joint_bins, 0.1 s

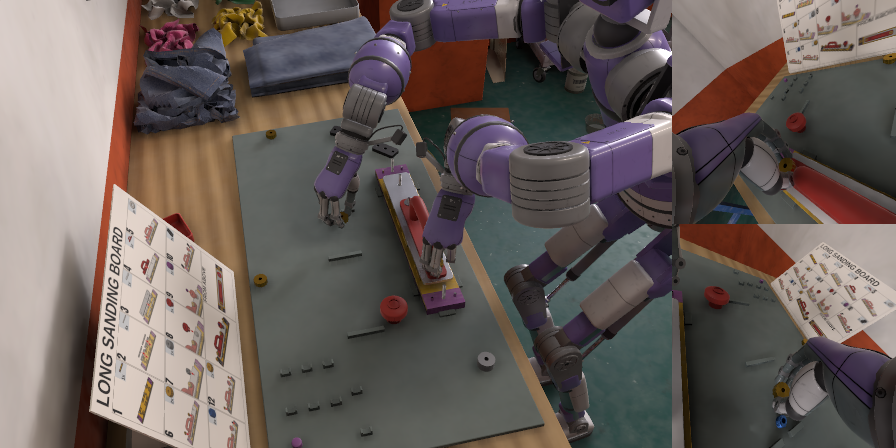R joints 106 37 -87 98 63 -52 27, 567 -44 55, 0 0 -100, 77 64 0, 17, tips 15 29 124, 24 61 126, 6 62 125, -10 43 56. L joints 133 28 -119 126 70 -98 154, 428 132 72, 0 0 -100, -57 -82 0, 18, tips 16 -30 124, 23 -63 125, 7 -63 125, -10 -43 56. Torso joints 392. Base. Camera 695 855 915, -9 -71 -70, -98 19 -7

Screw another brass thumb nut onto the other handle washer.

129 133 129 140 125 123 135 7 128 128 128 128 128 128 128 128 128 128 128 128 128 128 128 128 128 128 128 8 128 128 128 128 128 128 128 128 128 128 128 128 128 128 128 128
